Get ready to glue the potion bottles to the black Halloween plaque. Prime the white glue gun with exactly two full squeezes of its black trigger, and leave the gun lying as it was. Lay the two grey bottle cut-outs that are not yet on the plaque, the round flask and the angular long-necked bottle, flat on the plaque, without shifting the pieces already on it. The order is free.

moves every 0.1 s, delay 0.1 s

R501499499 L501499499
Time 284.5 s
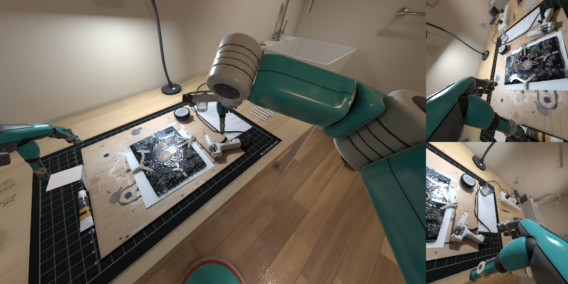C547 R507554317500600500510500599063t510492581i514569582m503570583r492570580l481569568e554529276 L432552287500600500490500400063t510508581i514431582m503430583r492430580l481431568e411548231

R501503499 L501502499e501506505
R501510499e500503500 L501510499e503519508
R501518499e501506501 L501517499e504528510
R501521499e501511501 L501520499e504531511
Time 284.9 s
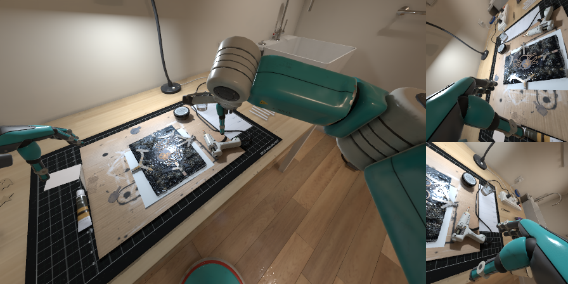C547 R507555317500600500510500600063t510492581i514569582m503570583r492570580l481569568e554528276 L432554287500600500490500400063t510508581i514431582m503430583r492430580l481431568e411550232

R501518498e500514502 L501518498e504530512
R501511498e500509501 L501512498e503522510
R501503498e499502500 Le502510507
hold
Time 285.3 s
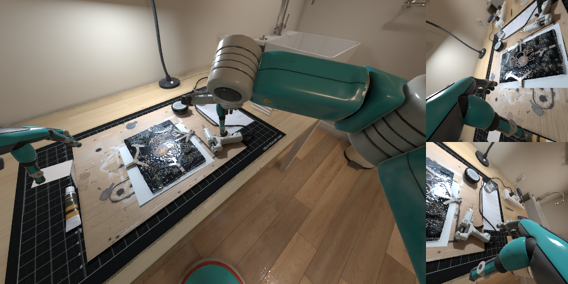C547 R505553315500600500510500600063t510492581i514569582m503570583r492570580l481569568e553524275 L431552285500600500490500400063t510508581i514431582m503430583r492430580l481431568e411553235

hold
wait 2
Rm500498500
Ri498500500m500484498r500490501l500497502
Ri497500500m500467487r500471495l502481504
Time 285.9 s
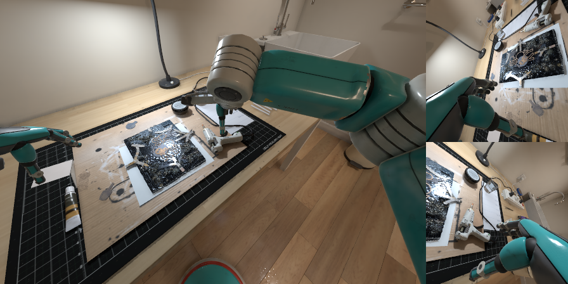C547 R505553315500600500510500600063t510492581i514569582m503569583r492570580l481569568e553523275 L431551285500600500491500400063t510508581i514431582m503430583r492430580l481431568e412554235

Ri497500500m501464471r501459476l504462494
Ri498500500m502477471r502468465l504461475
Rm501491482r501486470l503478469
Rl501495478
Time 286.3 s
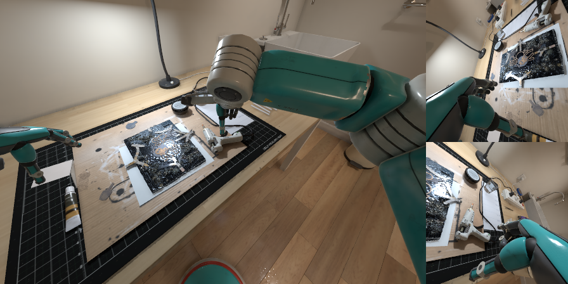C547 R505553315500600500510500600049t510492581i511569582m503533563r492533567l484538568e553523275 L431551285500600500491500400063t510508581i514431582m503430583r492430580l481431568e412554235

Rm500499496l500501491
Rm500500497
R502502501500498500500
R503505505500495500500
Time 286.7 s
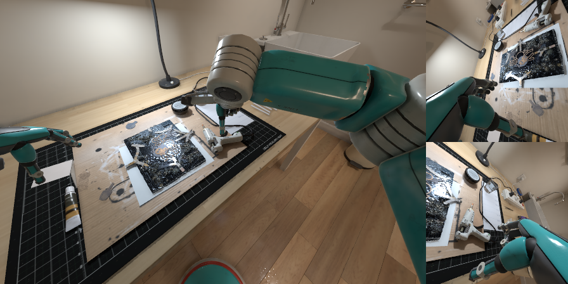C547 R505553315500600500510500600047t510492581i510569582m504529549r493526544l486526540e553523275 L431551285500600500491500400063t510508581i514431582m503430583r492430580l481431568e412554235

R505510511500491500500 L501499498
R507515516500486500500
R509519520500483500500
R510520521501483500500
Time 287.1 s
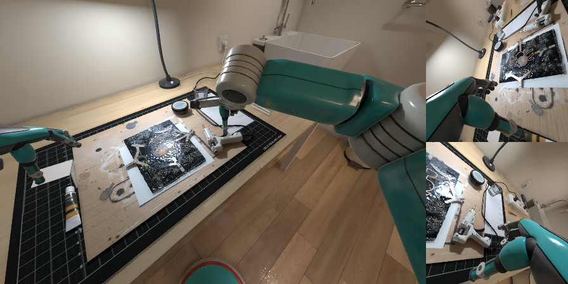C547 R507557320500600500496500600047t510492581i510569582m504529549r493526544l486526540e555526275 L431551285500600500491500400063t510508581i514431582m503430583r492430580l481431568e412554236

R509520522501483501500
R509520522500482501500
R509519521500482500500
R508518519501483500500
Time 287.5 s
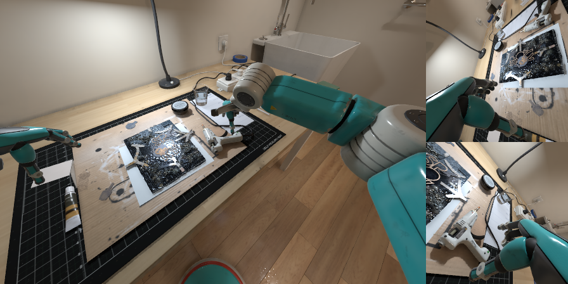C547 R510566330500600500470500595047t510492581i510569582m504529549r493526544l486526540e555533275 L430551285500600500491500400063t510508581i514431582m503430583r492430580l481431568e412554235

R506514515501487500500
R505509509500491500500
R503504503
hold
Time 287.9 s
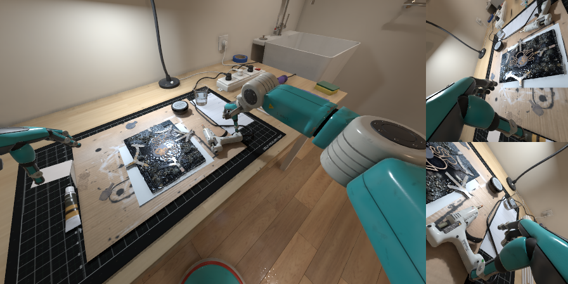C547 R513572337500600500453500588047t510492581i510569582m504529549r493526544l486526540e551537276 L430551285500600500491500400063t510508581i514431582m503430583r492430580l481431568e412554235

R501499498501500500500
hold
R501500498
R501503498500500499500
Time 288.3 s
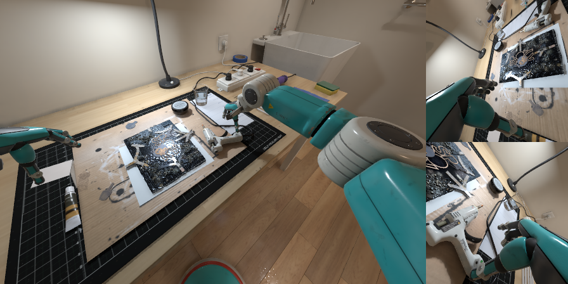C547 R513573338500600500451499587047t510492581i510569582m504529549r493526544l486526540e551537276 L431551285500600500491500400063t510508581i514431582m503430583r492430580l481431568e412554235

R501506498501500497500
R501514498503501495500
R501522498504502493500
R501525498503502494500
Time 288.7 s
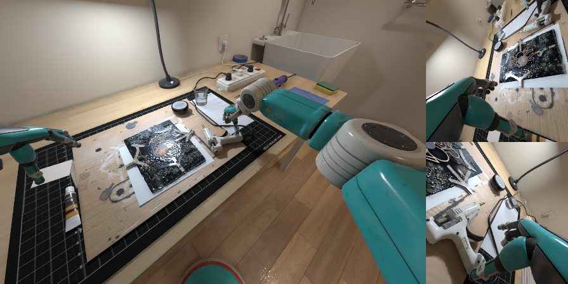C547 R513576338504600502452500587047t510492581i510569582m504529549r493526544l486526540e550538276 L430551285500600500491500400063t510508581i514431582m503430583r492430580l481431568e412554235

R501524498502501496500
R501519498501501498500
R501513498
R501506498
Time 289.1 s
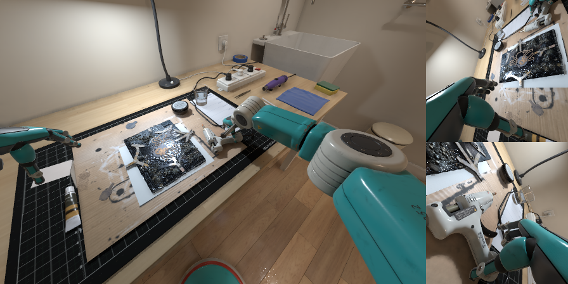C547 R514587338511599505453500589047t510492581i510569582m504529549r493526544l486526540e548543276 L431551285500600500491500400063t510508581i514431582m503430583r492430580l481431568e412554235

hold
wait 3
R501499497
R501498496
hold
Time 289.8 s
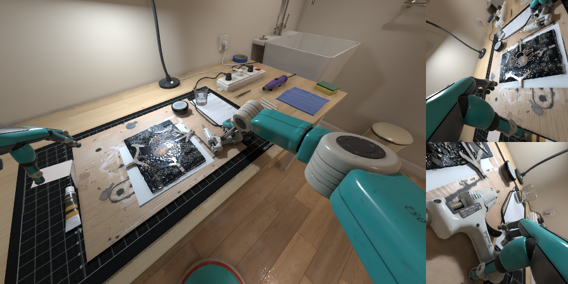C547 R514588338511599505454500589047t510492581i510569582m504529549r493526544l486526540e548544276 L431551285500600500491500400063t510508581i514431582m503430583r492430580l481431568e412554235

hold
Rt500501500i500499500
R501499497t500514501i500488501
R502499496t500514501i500486501
R502499496t500513500
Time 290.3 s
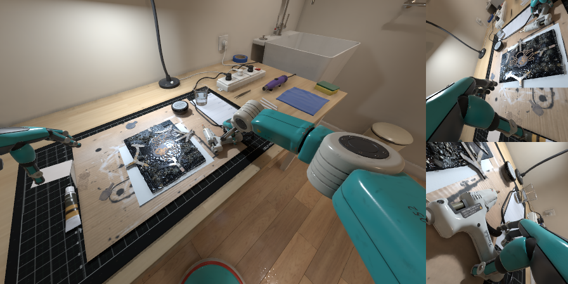C547 R514588338511599505454500589036t510499582i510563583m504529549r493526544l486526540e549543276 L430551285500600500491500400063t510508581i514431582m503430583r492430580l481431568e412554235

R502500496t500504500i500501500
R502499496t501515499i501482499m500500499r500501499l500500499
R501499496t502532493i503463491m500500498r500500498l501500498
Rt504543483i505453479
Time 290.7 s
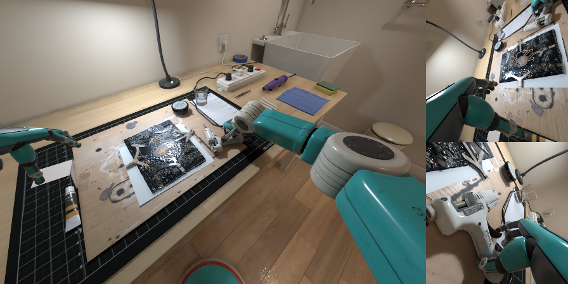C547 R514588337511599505454500589026t510507582i511556583m504529548r493527544l486526539e550543276 L431551285500600500491500400063t510508581i514431582m503430583r492430580l481431568e412554235

Rt504540482i504463481m500500498r500500498l501500498
R501499498t505538480i505467481m500500498r500500498
Rt503529489i503473489l500500498
Rt503520493i502476492m500500498r500500498
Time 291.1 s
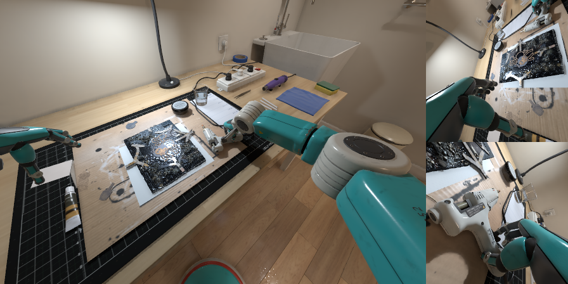C547 R514588337511599505454500589015t509514582i511551583m504529546r493526541l486526537e550543276 L431551285500600500491500400063t510508581i514431582m503430583r492430580l481431568e412554235

Rt503519494m500500498
Rr500500498l500500498
Rt503522493m500500498
hold
Rt502517495i502482495l500501500
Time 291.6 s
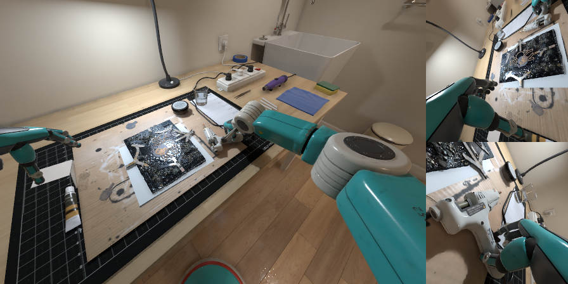C547 R514588337511599505454500589017t510512582i510550583m504529543r493526539l486526534e550543276 L431551285500600500491500400063t510508581i514431582m503430583r492430580l481431568e412554235

Rt500506499i500494499m500500501l500500501
Rt500499500i500501500
Rt500497500i500503500
Rt500497500i500502500
Rt500488499i500510500m500500503r500500502l500500501
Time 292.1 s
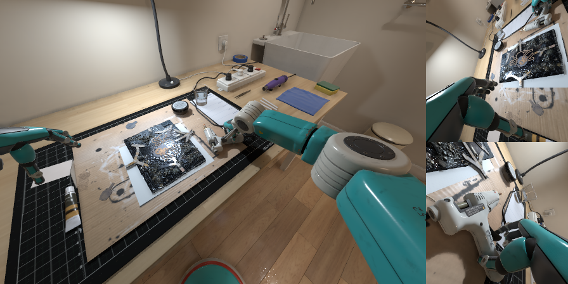C547 R514588337511599505454500589026t510507582i510557583m504529544r493526538l486526535e550543276 L430551285500600500491500400063t510508581i514431582m503430583r492430580l481431568e412554235

Rt500489499i500510499m500500504l500500502
Ri500509498m500500504r500500502
Rt500507500i500495500m500500503r500500504l501500503
Rt500514501i500490500
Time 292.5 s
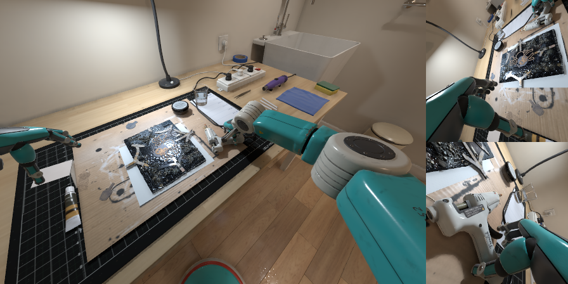C547 R514588337511599505454500589042t510495581i510567583m504529547r493526540l485526537e550543276 L431551285500600500491500400063t510508581i514431582m503430583r492430580l481431568e412554235

Rt500514501i500491500
Rt500511500i500504499l500500501
Rt500508500i500495501
Rt502524495i502472498m500500498r500500498l500500499
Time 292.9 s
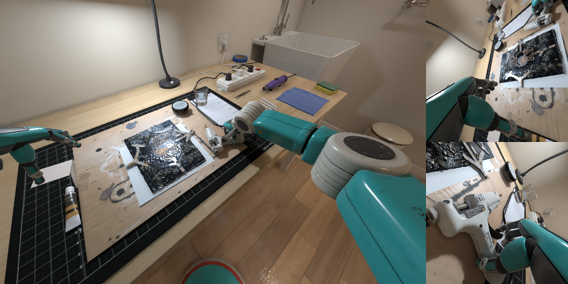C547 R514588337511599505454500589029t510506582i510562583m504529549r493526544l486526539e550543276 L431551285500600500491500400063t510508581i514431582m503430583r492430580l481431568e412554235

Rt504535485i504452486
Rt505539481i505455482m500500498l501500498
Rt506540476i505461477m500500498r500500498
Rt506539478i506463476m500500498l501500498
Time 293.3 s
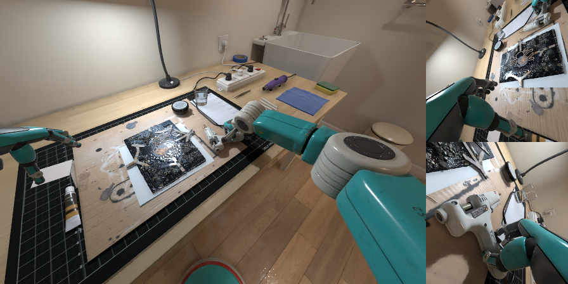C547 R514588337511599505454500589014t510516582i511550584m504529547r493526542l486526538e550543276 L431551285500600500491500400063t510508581i514431582m503430583r492430580l481431568e412554235

Rt504530487i504468485m500500498r500500498
Rt502520493i504469488m500500498r500500498l500500498
Rm500500498
Ri504469489m500500498r500500498l500500498
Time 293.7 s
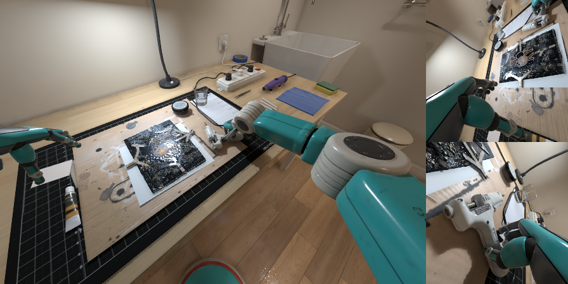C547 R514588337511599505454500589012t511519582i510554583m504529545r494526540l487526536e550543276 L430551285500600500491500400063t510508581i514431582m503430583r492430580l481431568e412554235

R501499498501500500500t502525490i504473491m500500498
Rt502523492i503477493
Rt501510498i500490498m500500501l500500501
Rt500499500i499501500r500500501l500500501
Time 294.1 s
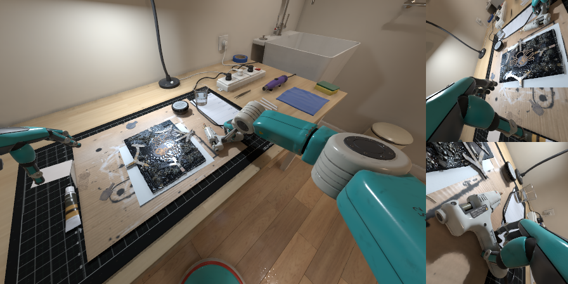C547 R514588337511599506454500589014t510516583i511551583m504529542r494526538l486526534e550543276 L431551285500600500491500400063t510508581i514431582m503430583r492430580l481431568e412554235

Rt500497500i499503500
Rt500497500i499503500
Rt501487498i500508499m500500502r500500502l500500501
Rt501480497i500513497m500500504r500500502l500500502
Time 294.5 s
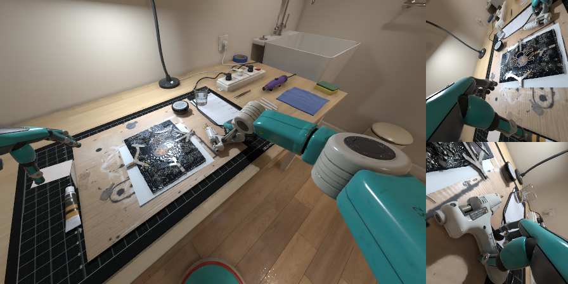C547 R514588337511599506454500589025t510509583i510559583m504529544r494526539l486526535e550543276 L431551285500600500491500400063t510508581i514431582m503430583r492430580l481431568e412554235

Ri500513497m500500504
Rt499493499i500505499m500500503r500500501
Rt499501501i500497502r500500501l500500501
Rm500500501r500500501l500500501
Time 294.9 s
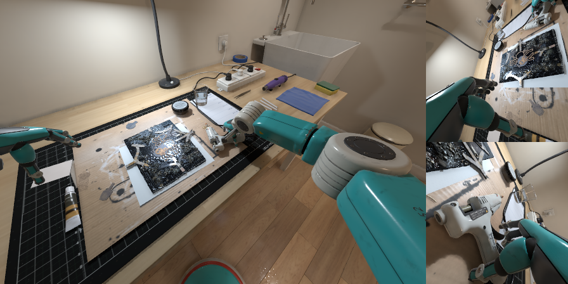C547 R514588337511599506454500589049t510491581i510572580m504529548r494526541l486526537e550543276 L431551285500600500491500400063t510508581i514431582m503430583r492430580l481431568e412554235

Rt500503501r500500501
Rr500501502l500500502
Ri500499500
hold
hold
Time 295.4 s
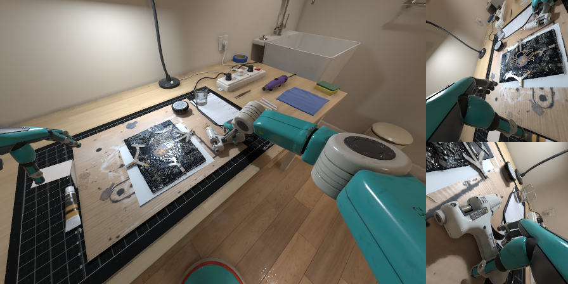C547 R514588337511599506454500589043t510495582i510567583m504529549r494527543l486526539e550543276 L431551285500600500491500400063t510508581i514431582m503430583r492430580l481431568e412554235

R501494498
R501487497t500503500i500497500
R503477495500502501500t500511500i500493500
R507468492499504502500
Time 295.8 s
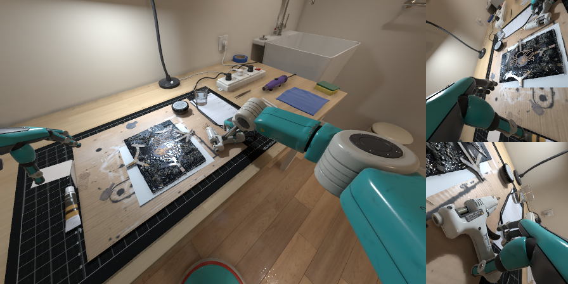C547 R515585336511599506454500589039t510497582i510565582m504529549r494527544l486526539e551542276 L430551285500600500491500400063t510508581i514431582m503430583r492430580l481431568e412554235

R515465485499509503500t500504499i500494500
R522467477499514505500t500502500i500495501
R524472475498516506500t501507500i501489500
R523476477498515506500t500501500i500498500
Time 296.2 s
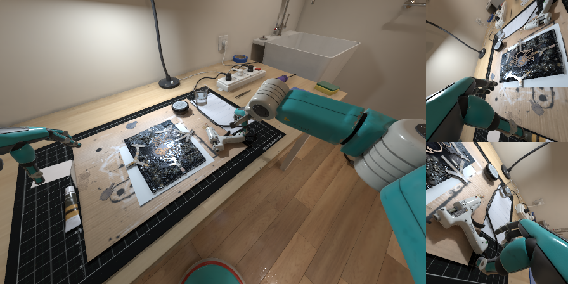C547 R521571329505600503468499595028t510505582i510557583m504529549r494527544l486526539e561535273 L431551285500600500491500400063t510508581i514431582m503430583r492430580l481431568e412554235

R518482482498511504500t501512499i501488499r500500499l500500499
R512488488499507502500t500497500i500504500r499500500l501500500
R506494493500504501500
Rr500500501
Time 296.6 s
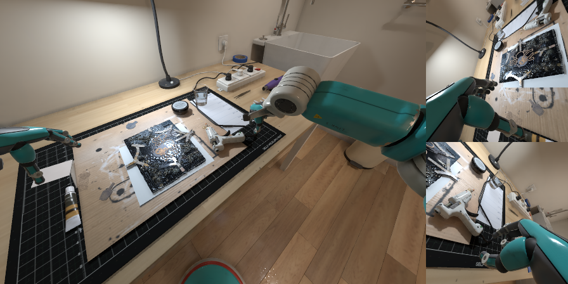C547 R528564323500600501483500599019t510511582i510551583m504529549r493527543l486526539e569532268 L430551285500600500491500400063t510508581i514431582m503430583r492430580l481431568e411554236

hold
hold
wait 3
R500500500
hold
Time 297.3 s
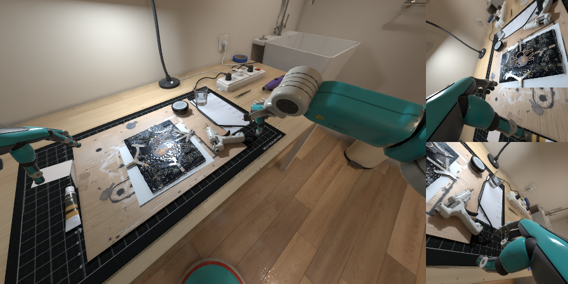C547 R528564323500600500484500599026t510506582i510556583m504529549r494527544l486526539e570531267 L430551285500600500491500400063t510508581i514431582m503430583r492430580l481431568e411554235

hold
R501499498
hold
Lt502499500i500499500
Lt518488502i501496498m500496500r500499500
Lt535469495i502485492m500487497r499493497l499498499
Lt537450482i503478486m500476490r498484492l497495496
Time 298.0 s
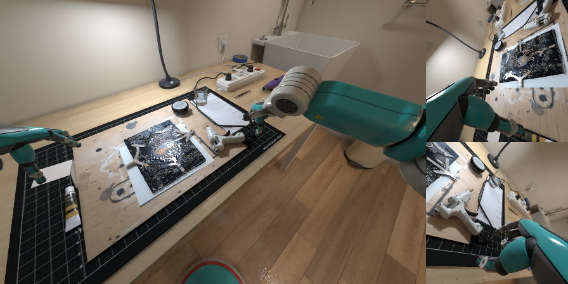C547 R528564323500600500483500599026t510506582i510556583m504529549r494527544l486526539e570531267 L430551285500600500491500400063t515505582i514430582m503429583r492429580l481431568e412554235

Lt517442470i503480485m500478489r497481489l494491492
Lt494452472i502490491m500485491r498483488l494490490
Li501496495m500491493l495493493
Lt493490493i500499499
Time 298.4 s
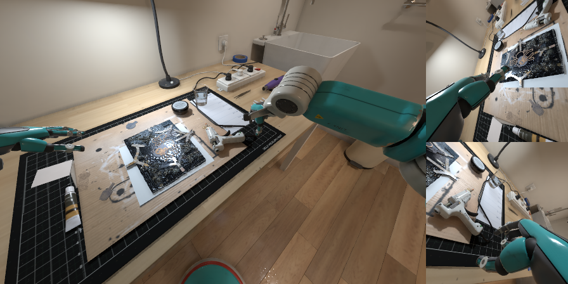C547 R528564323500600500483500599026t510506582i510556583m504529549r494527544l486526539e570531267 L430551285500600500491500400028t549444557i517409569m503404572r489410569l477424562e411554235

Lt495499502i501500500m500510507r500502502
Lt495505508i501507506m501547514r501525514l501509506
Lt489510511i502514510m501570492r503558505l506537508
Lt485511509m501557467r505565476l510552488
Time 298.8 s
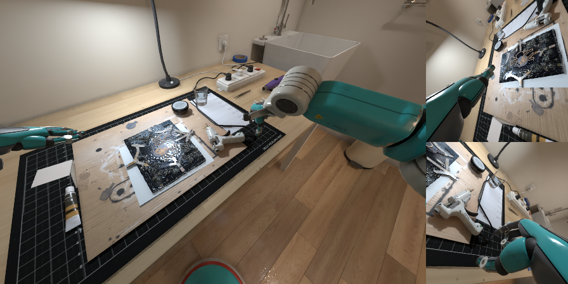C547 R528564323500600500483500599026t510506582i510556583m504529549r494527544l486526539e570531267 L430551285500600500491500400012t538435554i518411570m503416580r489412571l475424562e412554235

Lt486509504i501511505m500528461r504543461l509542470
Lt491505502r502513470l506517470
Lt497502500i500504501l503501485
Lt500502501i500499499m500500497r500500496
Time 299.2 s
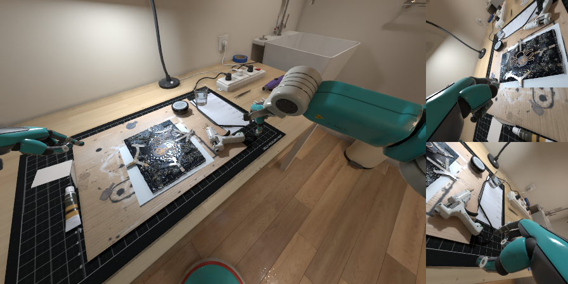C547 R528564323500600500483500599026t510506582i510556583m504529549r494527544l486526539e570531267 L430551285500600500491500400000t522447562i519428581m503474545r494476544l485476542e412554235

L500499499t500501500r500499497l500499497
L500500501500499499500i500497498
L500501506501498496500i500497498r500500499
L500503513502496493500r500500499e502503507
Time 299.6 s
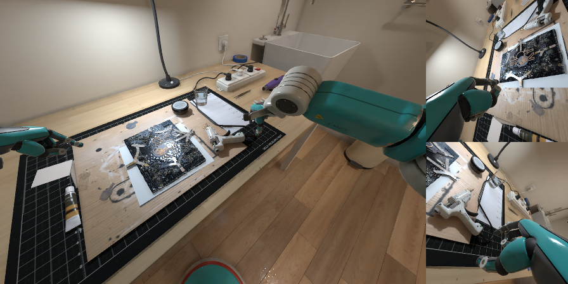C547 R528564323500600500483500599026t510506582i510556583m504529549r494527544l486526539e570531267 L430551286501600500491500400000t522448563i519430582m503474542r494475539l486475537e411554236

L499505520502494490500e504505511
L498508525501493489500e504505513
L498511530501491488500e505505515
L498514535501490487500e507505518
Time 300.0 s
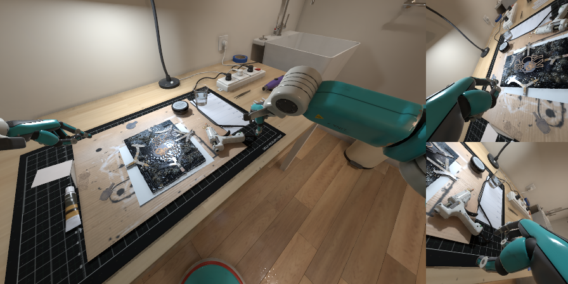C547 R528564323500600500484500599026t510506582i510556583m504529549r494527544l486526539e570532267 L430554294514599502499502400000t521448563i518430582m503474542r494475538l485475536e413556239

L499518539501489488500e508505520
L500523541500488490500e509504522
L500526542499488494500e510502524
L501528541499489497500e511500525
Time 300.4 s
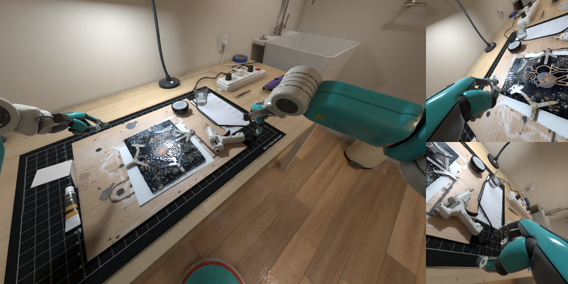C547 R528564323500600500484500599026t510506582i510556583m504529549r494527544l486526539e570531267 L429562312531595506516501401000t521448563i518430582m503474542r494475538l485475536e416558247

L501528539500489501500e512498525
L500527537500490505500e513495525
L498524533501491508500e513493525
L495519529502492511500e513492523
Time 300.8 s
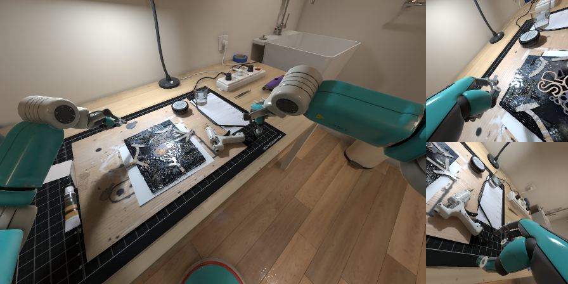C547 R528564323500600500484500599026t510506582i510556583m504529549r494527544l486526539e570531267 L429574329530595509531499405000t521448563i518430582m503474542r494475538l485475536e421557257

L492513525502493513500e513491521
L490508521503495515500e512490519
L488503517504496515500e510490516
L488500513504497513500e509490513
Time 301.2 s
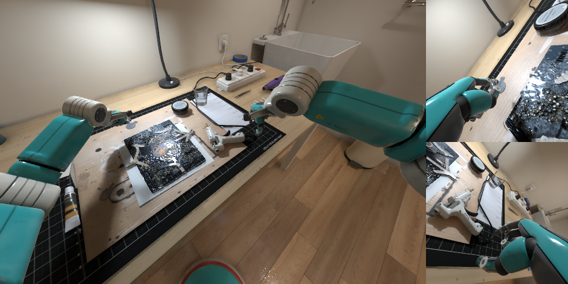C547 R528564323500600500484500599026t510506582i510556583m504529549r494527544l486526539e570531267 L426581340513598513540507408000t521448563i518430582m503474542r494475538l485475536e425553266

L489497509503498511500e508492511
L491496506502498508500e507494509
L495497503502499505500e505496506
Le504498504
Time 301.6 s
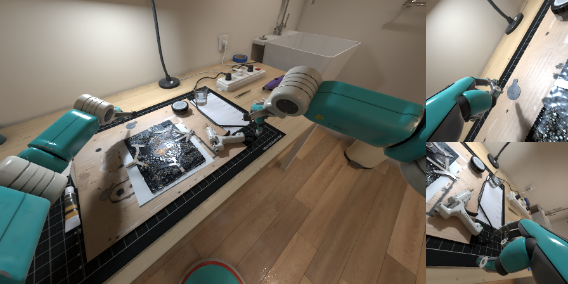C547 R528564323500600500484500599026t510506582i510556583m504529549r494527544l486526539e570531267 L420581346495598518541518411000t521448563i518430582m503474542r494475538l485475536e427550270

L500498498
hold
hold
hold
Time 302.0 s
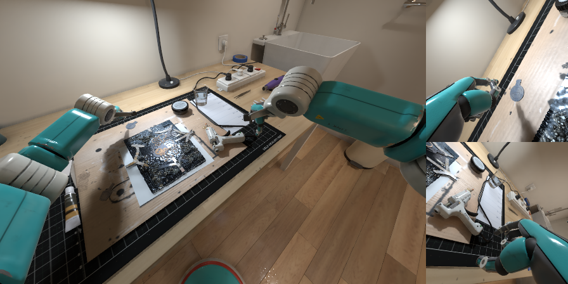C547 R528564323500600500484500599026t510506582i510556583m504529549r494527544l486526539e570531267 L418581347492598519541521411000t521448563i518430582m503474542r494475538l485475536e427549270

hold
hold
L502498496
hold
L502498497
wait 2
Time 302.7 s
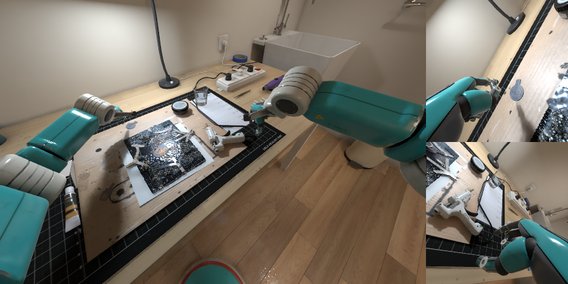C547 R528564323500600500483500599026t510506582i510556583m504529549r494527544l486526539e570531267 L419580347492598519541521411000t521448563i518430582m503474542r494475538l485475536e427549269

L501505498
L501512498500500501500
L502521498
L502526498
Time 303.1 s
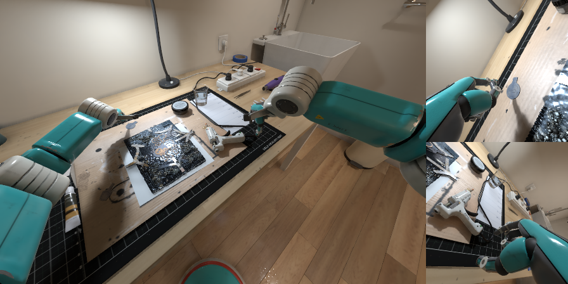C547 R528564323500600500483500599026t510506582i510556583m504529549r494527544l486526539e570531267 L419584347491598519541521411000t521448563i518430582m503474542r494475538l485475536e427550269

L501522498
L501513498
L500505494
L499501489
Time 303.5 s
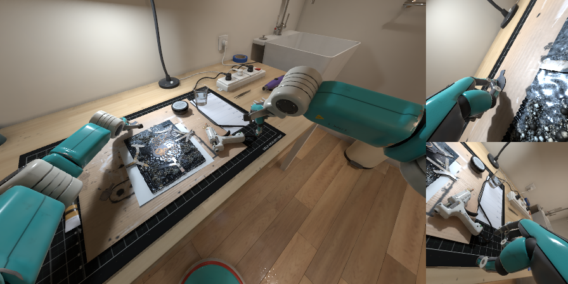C547 R528564323500600500483500599026t510506582i510556583m504529549r494527544l486526539e570531267 L419593347491598519541521411000t521448563i519430582m503474542r494475538l485475536e430554270

L496499483
L494499477i501498498
L493499473i501498498
L493499471i500498497
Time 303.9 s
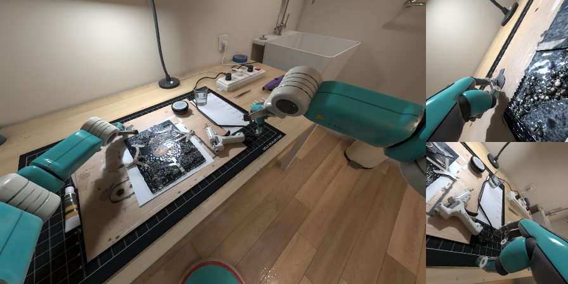C547 R528564323500600500484500599026t510506582i510556583m504529549r494527544l486526539e570531267 L417593339491598519541521411000t521448563i519429581m503474542r494475538l485475536e424554264

L493499471
L492499472i500500499
L492499473i500499500
L494499475
